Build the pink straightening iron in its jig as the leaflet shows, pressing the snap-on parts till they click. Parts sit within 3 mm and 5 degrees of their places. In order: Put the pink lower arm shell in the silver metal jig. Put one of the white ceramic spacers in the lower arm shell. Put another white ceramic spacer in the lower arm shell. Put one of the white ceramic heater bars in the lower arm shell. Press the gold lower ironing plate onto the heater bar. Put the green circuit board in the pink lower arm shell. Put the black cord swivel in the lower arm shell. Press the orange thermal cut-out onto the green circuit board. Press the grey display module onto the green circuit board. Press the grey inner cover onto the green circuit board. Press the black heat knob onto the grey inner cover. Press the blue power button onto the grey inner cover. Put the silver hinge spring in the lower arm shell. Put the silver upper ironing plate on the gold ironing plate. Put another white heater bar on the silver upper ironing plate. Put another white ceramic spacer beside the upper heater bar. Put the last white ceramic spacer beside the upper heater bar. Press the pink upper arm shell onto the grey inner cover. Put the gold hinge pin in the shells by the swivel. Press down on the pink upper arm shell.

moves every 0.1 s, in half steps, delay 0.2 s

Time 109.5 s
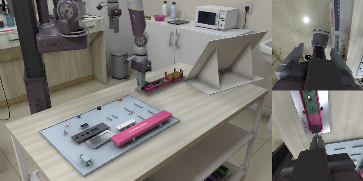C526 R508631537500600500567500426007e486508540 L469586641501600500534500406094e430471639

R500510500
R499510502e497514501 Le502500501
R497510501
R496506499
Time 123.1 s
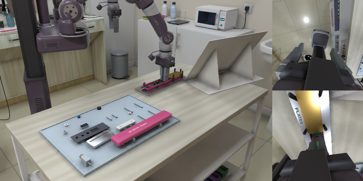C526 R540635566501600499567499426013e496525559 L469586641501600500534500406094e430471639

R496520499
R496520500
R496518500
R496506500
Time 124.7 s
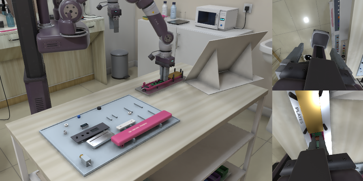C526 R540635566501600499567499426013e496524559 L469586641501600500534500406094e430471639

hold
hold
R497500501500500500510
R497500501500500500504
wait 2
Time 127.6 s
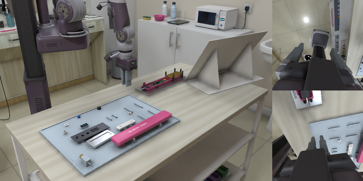C526 R488621512501600501567500426017e465498524 L469586641501600500534500406094e430471639

R434498407497500501508
R437498406
R437500406
R437500406
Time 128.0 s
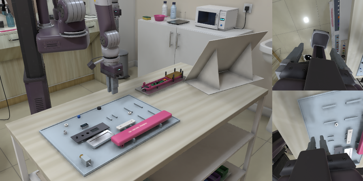C526 R474621492501600501568500427025e456499511 L469586641501600500534500406094e430471639

R437500404
R437502404
R440510409
R454530434
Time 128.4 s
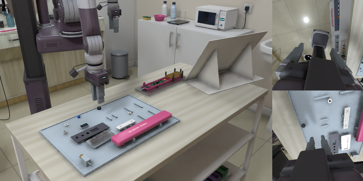C526 R462621474501600501568500427025e449502503 L469586641501600500534500406094e430471639

R470546459
R484542479
R494528493
R497512501
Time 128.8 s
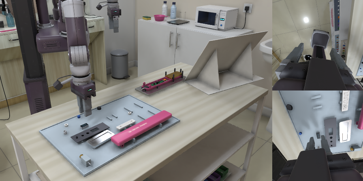C526 R453627460501600501568500427025e443509493 L469586641501600500534500406094e430471639

R499502502
hold
hold
hold
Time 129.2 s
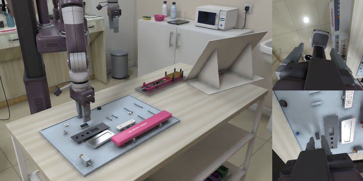C526 R452631459500600500568500427025e443513492 L469586641501600500534500406094e430471639

R496510500
R494522500
R494528500
R496530500
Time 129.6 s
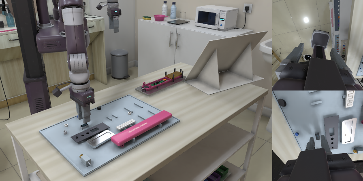C526 R451633459500600500568500427025e443515490 L469586641501600500534500406094e430471639

R498522499
R499512502
R499504502
hold
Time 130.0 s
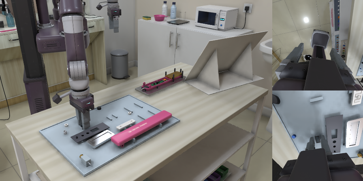C526 R451638458500600500568500427025e443519489 L469586641501600500534500406094e430471639

hold
R499498502498500499475
hold
hold
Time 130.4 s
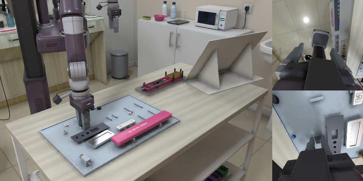C526 R451639458500600499568499427015e443519489 L469586641501600500534500406094e430471639

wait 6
R501498503
hold
hold
hold
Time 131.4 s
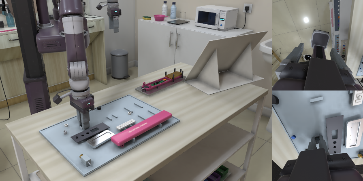C526 R451639458500600499568499427015e443519489 L469586641501600500534500406094e430471639

R497484501
R499466502
R501440503e495456526
R504420508
R521426535502500501500
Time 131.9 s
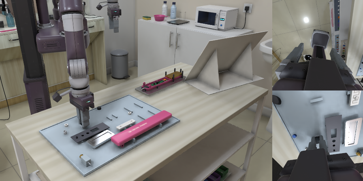C526 R451635458500600499568499427015e443516490 L469586641501600500534500406094e430471639

R540446564
R552472583
R558490590
R559498594
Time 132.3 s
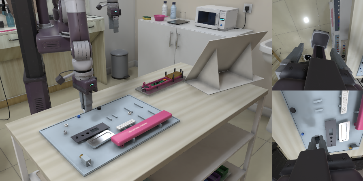C526 R457620467500600498568499426015e447502502 L469586641501600500534500406094e430471639

R560500597
R560498597
R559498594503500499500
R560498592
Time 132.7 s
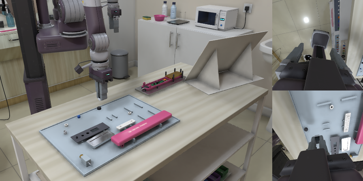C526 R469620485500600498568499426015e453500510 L469586641501600500534500406094e430471639

R562500591
R564500592
R567498591
R568498587
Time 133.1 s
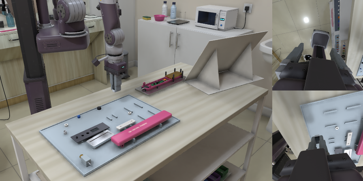C526 R482620504499600498568499426015e463498521 L469586641501600500534500406094e430471639

R571500584
R574500583
R576498582503502499500
R579498580
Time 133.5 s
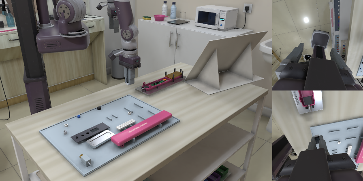C526 R499620525500600499568499426015e474500536 L469586641501600500534500406094e430471639

R580500579e532524546 Le502500501
R580500579
R578500578
R578504578
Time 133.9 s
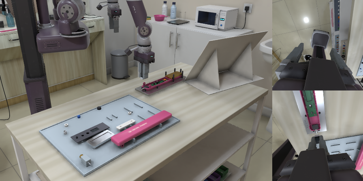C526 R516620542499600499567500426015e481504546 L469587641501600500534500406094e430471639

R575512575
R555532554
R532548533
R515542516
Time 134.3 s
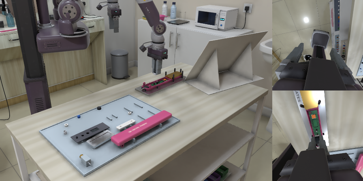C526 R532622558499600499567500426015e490513555 L469587641501600500534500406094e430471639

R504526506
R497512501
hold
hold
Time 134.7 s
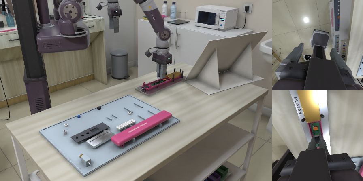C526 R535630561500600500567500426015e492519556 L469586641501600500534500406094e430471639

hold
hold
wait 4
R499502502
R499506502
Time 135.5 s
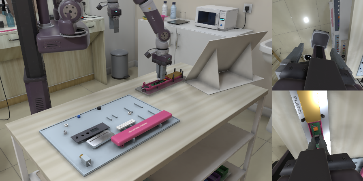C526 R535631561500600500567500426015e492519556 L469586641501600500534500406094e430471639

R501508503499500497500
R499510504
R499512504
R501512503
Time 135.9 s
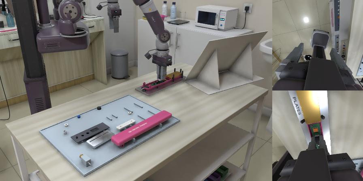C526 R536632561501600500567499426015e493520556 L469586641501600500534500406094e430471639

R503510503
R501508503
R497504501
R498504499
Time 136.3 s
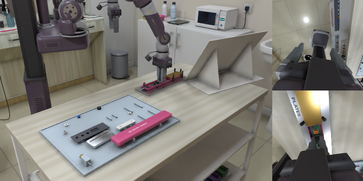C526 R536635562501600499567499426015e494523557 L469586641501600500534500406094e430471639

hold
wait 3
R498508499
R498512499
R498516499
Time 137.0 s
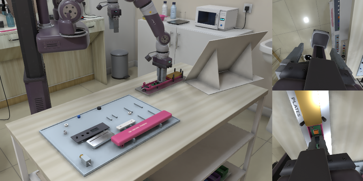C526 R536635562501600500567499426015e494523557 L469586641501600500534500406094e430471639

R498520499
hold
R497516501
R497506501
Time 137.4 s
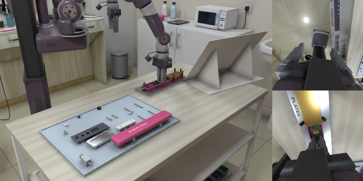C526 R536635562501600500567499426015e494523557 L468586641501600500534500406094e430471639

R497496501
R497490501
R498488499
hold
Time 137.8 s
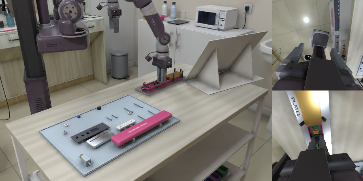C526 R536635562501600499567499426015e494522557 L469587641501600500534500406094e430471639

hold
hold
hold
R497498501
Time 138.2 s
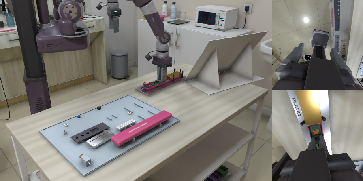C526 R536634562501600500567499426015e494522557 L469586641501600500534500406094e430471639

hold
R497500501
R498504499
R498506499
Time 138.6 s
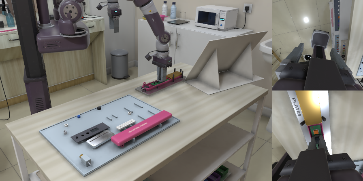C526 R536634562501600500567499426015e493522557 L469586641501600500534500406094e430471639

R498504499
R497502501
hold
hold
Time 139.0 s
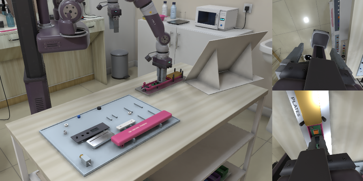C526 R536635562501600500567499426015e494523557 L469586641501600500534500406094e430471639

hold
R498500499500500500510
R498500499500500500504
hold
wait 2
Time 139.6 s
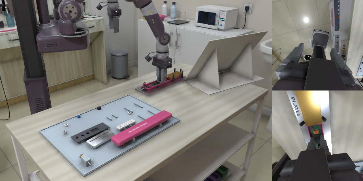C526 R536636562501600500567499426019e494523557 L469587641501600500534500406094e430471639

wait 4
R496498500
hold
hold
R498498499
hold
R498496499
R497484501
R498468499
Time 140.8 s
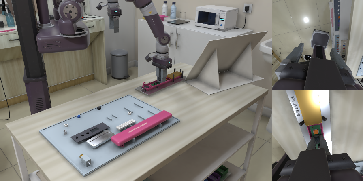C526 R536636562501600500567499426019e494523557 L469586641501600500534500406094e430471639

R493442495
R483424487
R460438464
R435466440
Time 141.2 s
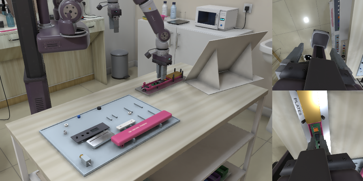C526 R536629561501600500567499426019e492517556 L469587641501600500534500406094e430471639

R421486426
R419494425
R419498425
R417498424
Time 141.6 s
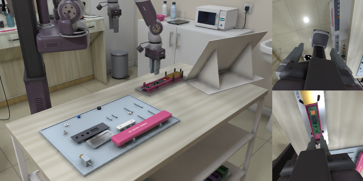C526 R522620548502600500567499426019e482504547 L469586641501600500534500406094e430471639

R417498424
R420498423
R421498420499498502500e459492451
R424500416
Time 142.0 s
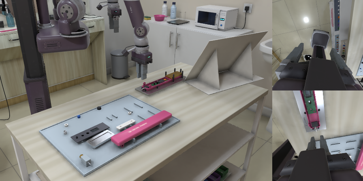C526 R507620534502600500567499426019e476501539 L469586641501600500534500406094e430471639

R428498413
R433498411
R438500409
R440500408
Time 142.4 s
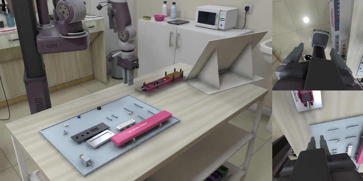C526 R490620513502600501568500427019e465499525 L469586641501600500534500406094e430471639

R444498404
R447498401497500501530
R449500402
R451500401
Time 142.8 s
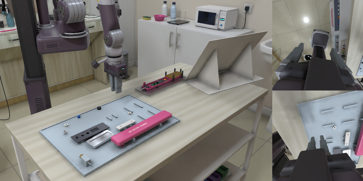C526 R478620493502600501568500427019e458500513 L469586641501600500534500406094e430471639

R451500401
R450498398
R450498400
R450500400
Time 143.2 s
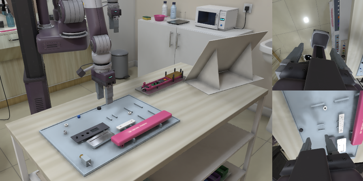C526 R468620472501600501568500427049e451504501 L469586641501600500534500406094e430471639

R451504401499500502500
R454510406
R463526427
R476542455
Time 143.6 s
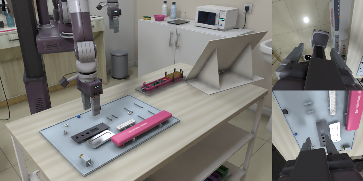C526 R459620453501600501568500427049e446508493 L469586641501600500534500406094e430471639

R489538479
R496526494
R498510499
hold
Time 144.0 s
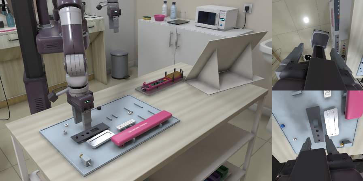C526 R454628442500600501568501427049e443519485 L469586641501600500534500406094e430471639

hold
R499500502
hold
hold
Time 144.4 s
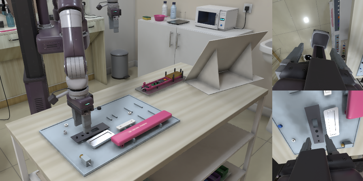C526 R454629442500600501568500427049e443519485 L469586641501600500534500406094e430471639

hold
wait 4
R501510503 Le511494500
R500522504
R499528502498500499500
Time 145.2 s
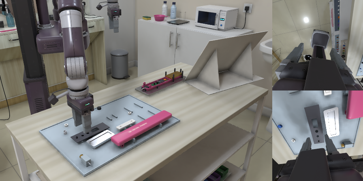C526 R454630442500600500568500427049e443519485 L469586641501600500534500406094e430471639

R497530501
R497522503
R499512504
R499504502
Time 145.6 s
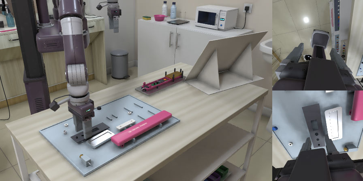C526 R454637442500600500568500427049e444524483 L469586641501600500534500406094e431470639

hold
hold
R499498502499500502460
R499498502499500502460
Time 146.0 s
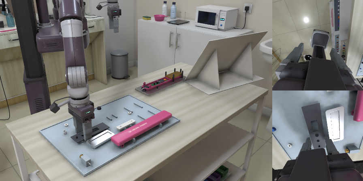C526 R454637442500600500568500427049e444525483 L469586641501600500534500406094e431470639

R499498502500500500460
R499498502500500500490
R499498502498500499490
R499498502498500499490
hold
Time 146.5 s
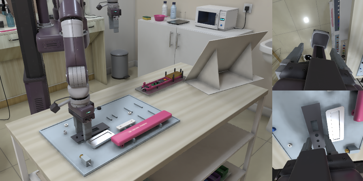C526 R454637442500600500568500427045e444525483 L469586641501600500534500406094e431470639

hold
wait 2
R500484500500500500500
R499466502
R500438504
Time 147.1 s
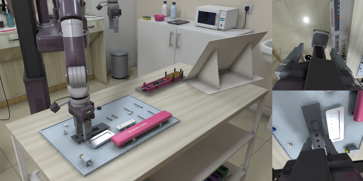C526 R454637442500600499568499427045e444525483 L469586641501600500534500406094e431470639

R504420512
R518430543
R534454575
R544478593
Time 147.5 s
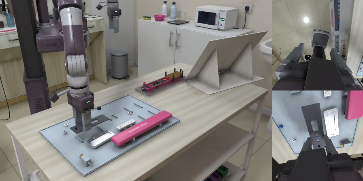C526 R454626443500600499568499427045e444515487 L469586641501600500534500406094e431470639

R548492601
R547498603
R547498603
R547498605
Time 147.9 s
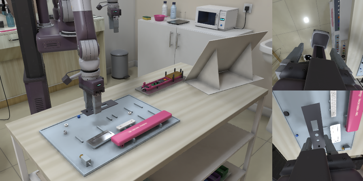C526 R464620463500600498568499427045e451503500 L469586641501600500534500406094e431470639

R547498605
R545498604
R547498603
R549498599503500499500
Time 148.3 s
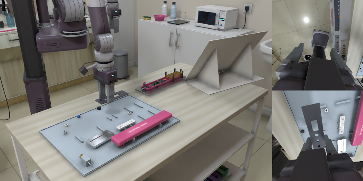C526 R475620485500600498568499427045e458499511 L469586641501600500534500406094e431470639

R550498600
R553498599
R558498596503500499500
R564500592
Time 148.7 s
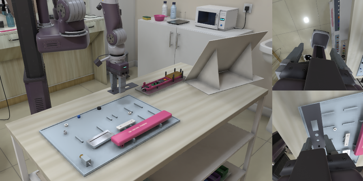C526 R486620506500600498568499426045e466498524 L469586641501600500534500406094e431470639

R567500589
R571500586
R575498585
R576498582503500499500
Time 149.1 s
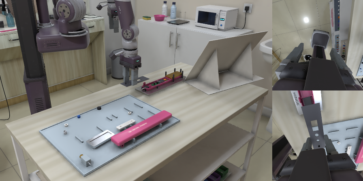C526 R500620525499600499568499426045e475499536 L469586641501600500534500406094e431470639

R577500580
R577502580
R574508576
R556528557
